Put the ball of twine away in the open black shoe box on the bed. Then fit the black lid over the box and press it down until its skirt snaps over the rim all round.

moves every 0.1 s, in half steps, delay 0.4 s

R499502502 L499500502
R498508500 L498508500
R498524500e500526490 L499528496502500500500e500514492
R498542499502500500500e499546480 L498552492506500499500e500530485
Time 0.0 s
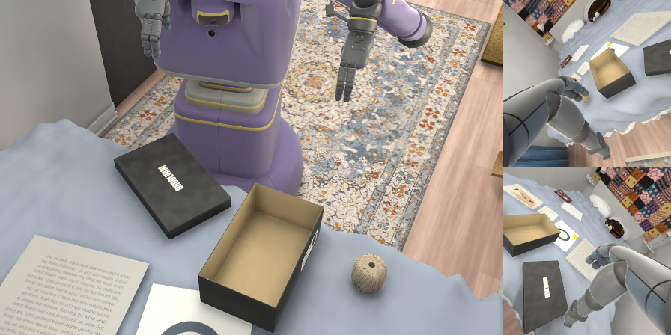C547 R452670506501600500480500402083t517489604i526592607m507592607e381638537 L557694500500600500520500598083t517511604i526408607m507408607e610696559

R497554497e498554476 L497570488508500498500e500540484
R498552500e500552475 L497572486508500498500e499542486
R501544506e500546477 L496562491506500499500e499538486
R501536506e501538479 L496552493504500499500e500532484
R500526506498500500500e501532481 L499542494504500499500e503528479
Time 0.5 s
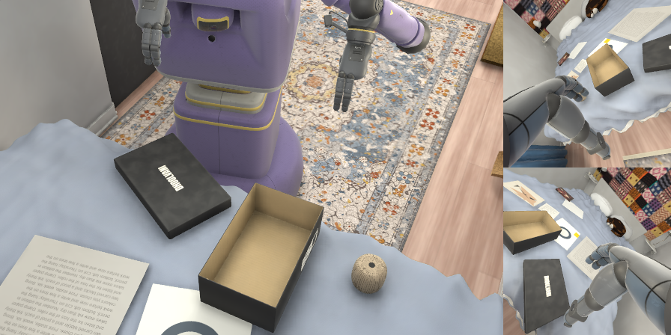C547 R452678505501600502480502402083t517489604i526592607m507592607e381647534 L556704498501600504520496598083t517511604i526408607m507408607e609702557

R500512506e503520487 L500524498e503516481
R500502506 Le501502487
hold
hold
L498504500
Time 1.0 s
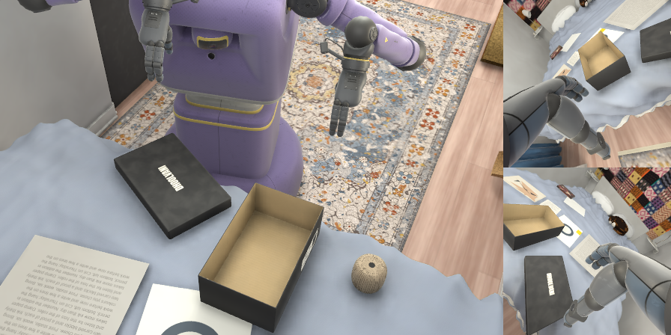C547 R452687506501600501480501402083t517489604i526592607m507592607e381657528 L556717495502600509520491598083t517511604i526408607m507408607e609713554

hold
Lt500503499i500497499m500497499
Lt500509496i500491495m500491495
Lt499515492i500485491m500485491
Lt500517487i500486490m500485489
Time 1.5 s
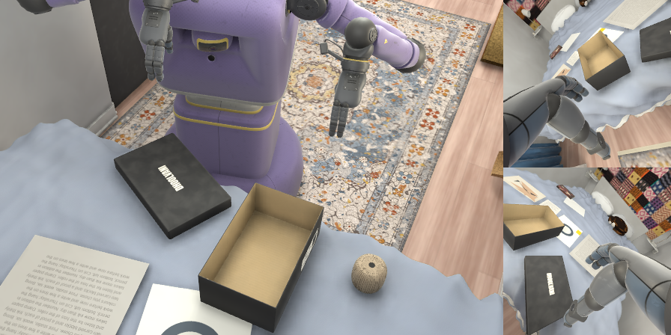C547 R452686506501600501480501402083t517489604i526592607m507592607e381656528 L556717495502600508520491598083t517511604i526408607m507408607e609712554

Lt500513489i500487489m500490492
Li500492493m500492493
hold
hold
L504506484t500499501i500503503m500503503
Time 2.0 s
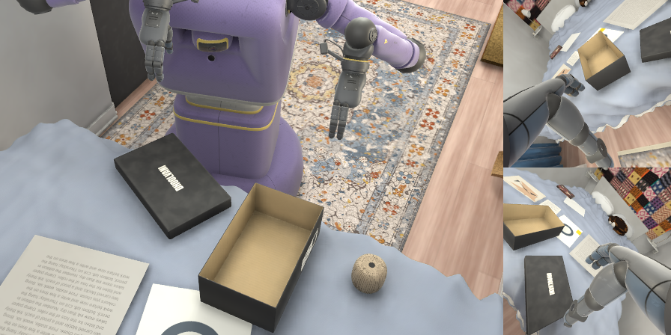C547 R452686506501600501480501402083t517489604i526592607m507592607e381656528 L556717495502600508520491598083t517528593i526392596m507392596e609712554

L508514465498498500500t500492507i500512509m500512509
L513520443498494500500t500489509
L515524428498492499500t500490508i500512509m500512509
L518528415496492499500t500493504i500505503m500505503
L519528413496492501500t500496502i500504503m500504503e496480458
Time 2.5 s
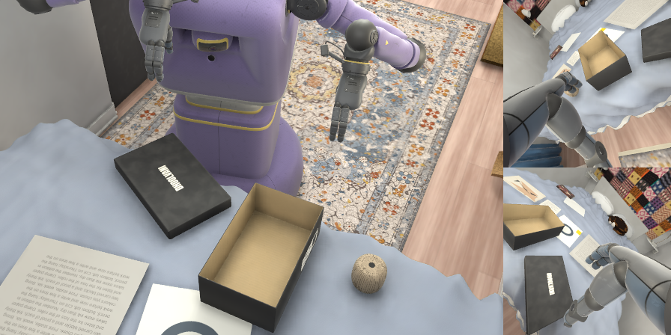C547 R452686506501600501480501402083t517489604i526592607m507592607e381656528 L557718492502600508520492598083t517529592i526391595m507391595e609712553

L521528412496492501500t500495502i500502501m500502501e484496452
L519530411496492501500t500499500i500506502m500504501e475510449
L519530411496492501500t500505497i500501500m500501500e466520447
L519530411496494501500t500499500e459528444
L517530413496494499500t500494503i500506502m500503501
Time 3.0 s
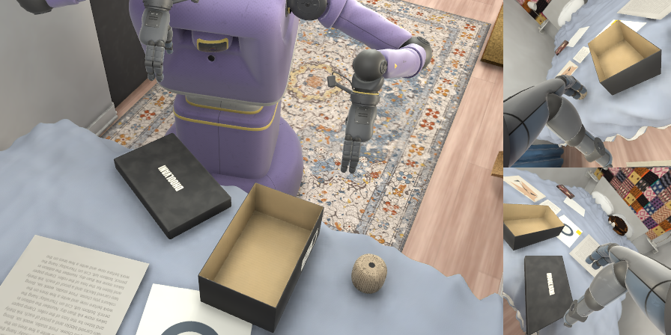C547 R452686506501600501480501402083t517489604i526592607m507592607e381656528 L561725469501600507513493599083t517518601i526402604m507402604e609707544

L517530413496492499500t500498501i500499500m500499500
L517528411496492501500t500499501
L517530411496492501500t500499500i500502501m500499500
L517532413496492501500t500490503i500509502m500504501
L516536416496492501500t501500500i500499500m500499500
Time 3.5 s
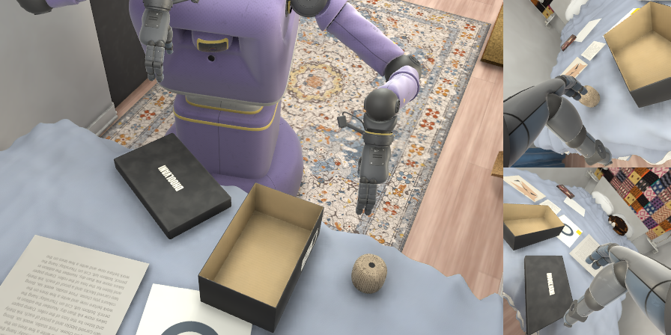C547 R452686506501600501480501402083t517489604i526592607m507592607e381656528 L566733444501600504506496600083t517515602i526406605m507406605e599712530

L514542422494492500500t500502499
L512544431494494500500
L509538452496494501500t500503499
L505530470
L501518487
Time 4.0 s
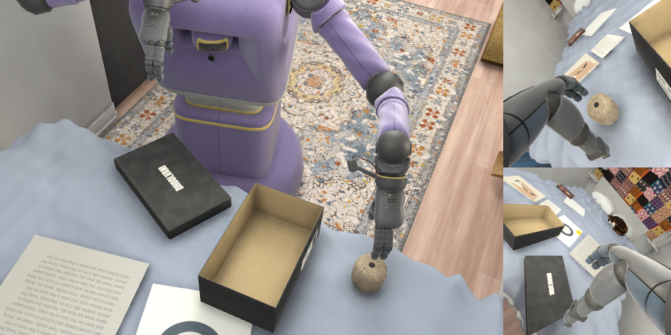C547 R452686506501600501480501402083t517489604i526592607m507592607e381656528 L571742420500600502499498600083t517513602i526405605m507405605e584713516

hold
hold
hold
hold
hold
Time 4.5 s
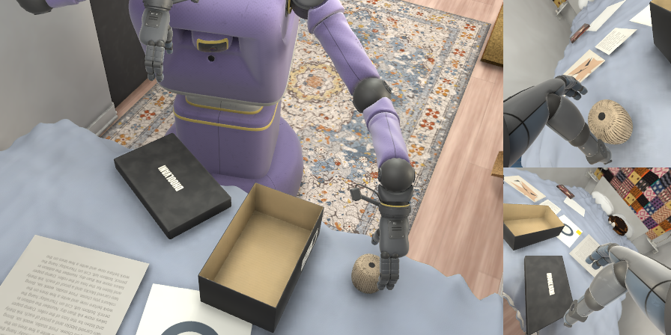C547 R452686506501600501480501402083t517489604i526592607m507592607e381656528 L572749412500600500497500600083t517516602i526404604m507404604e578712510

L499498504
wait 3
L495512505
L492526508500498498500
L493538506
L497540503
L499544502
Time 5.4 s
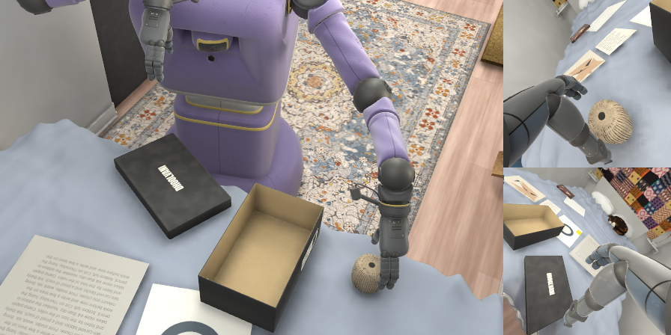C547 R452686506501600501480501402083t517489604i526592607m507592607e381656528 L572749413500600500497500600083t517516602i526404604m507404604e578713510

L500544502
L500536502
L499528504
L499516504
hold
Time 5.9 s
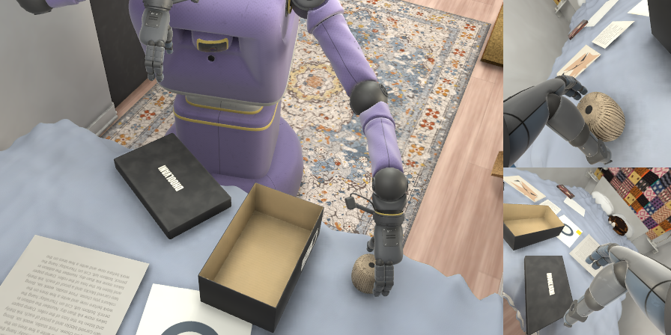C547 R452686506501600501480501402083t517489604i526592607m507592607e381656528 L571760413500600500496500600083t517516602i526404604m507404604e576716511

L499502502
Li500507502m500507502
Li500513502m500513502
hold
Li500512501m500512501
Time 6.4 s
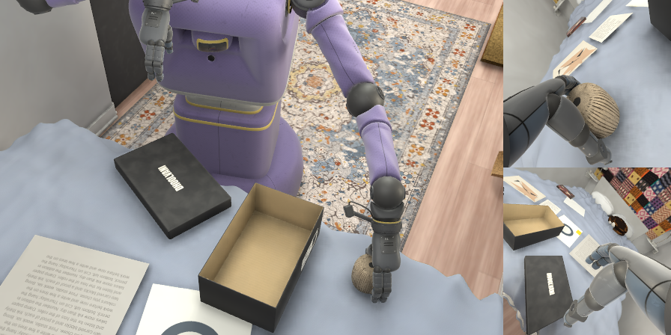C547 R452686506501600501480501402083t517489604i526592607m507592607e381656528 L572764413500600500496500600083t517516601i526404604m507404604e575717511

Lt500497501i500501500m500500501
Lt500494503i500501501m500499501
Lt500494502m500497500
Lt500493503i500504500m500501500
Lt500494502i500504500
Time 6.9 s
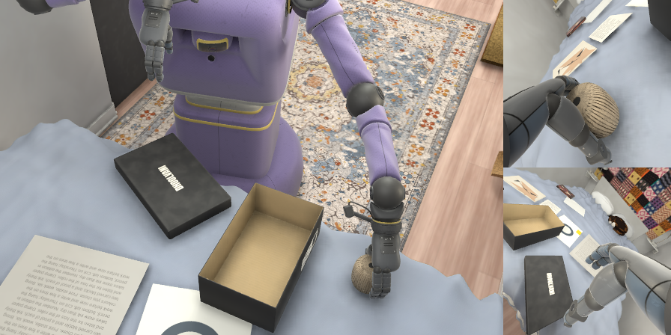C547 R452686506501600501480501402083t517489604i526592607m507592607e381656528 L572764413500600500496500600083t517516601i526418607m507418607e575717511

hold
hold
Lt500492503i500508500m500505500
Li500509500m500506500
Lt500491502i500509499
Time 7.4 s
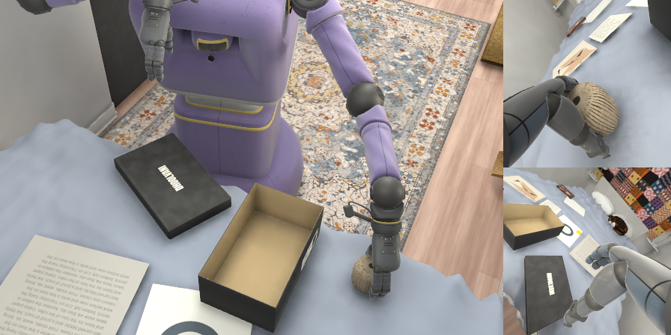C547 R452686506501600501480501402083t517489604i526592607m507592607e381656528 L572764413500600500496500600076t516509604i526418607m507418607e575717511

Lt501489502i500510499
Li500511499m500506499
Lt501491502i500511499m500506500
L499500502t501491502i500512499m500506500
L499484502
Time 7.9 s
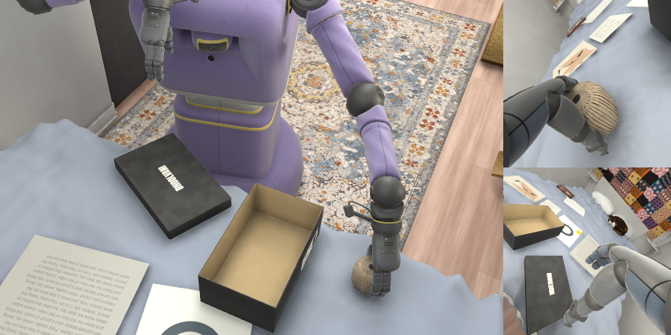C547 R452686506501600501480501402083t517489604i526592607m507592607e381656528 L572764413500600500496500600069t516504606i526419607m507419607e575717511

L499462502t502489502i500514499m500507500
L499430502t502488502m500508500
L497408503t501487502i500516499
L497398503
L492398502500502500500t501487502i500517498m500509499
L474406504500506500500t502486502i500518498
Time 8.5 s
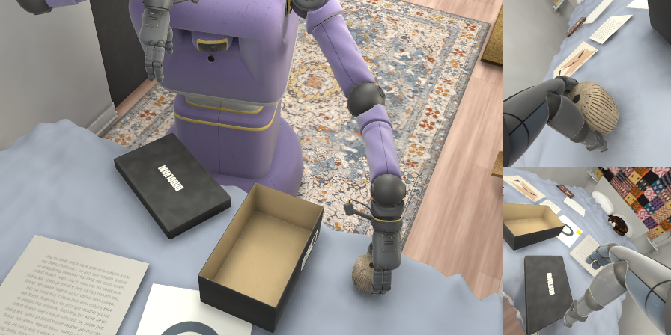C547 R452686506501600501480501402083t517489604i526592607m507592607e381656528 L572759413500600500496500600068t516503606i526419607m507419607e577716511

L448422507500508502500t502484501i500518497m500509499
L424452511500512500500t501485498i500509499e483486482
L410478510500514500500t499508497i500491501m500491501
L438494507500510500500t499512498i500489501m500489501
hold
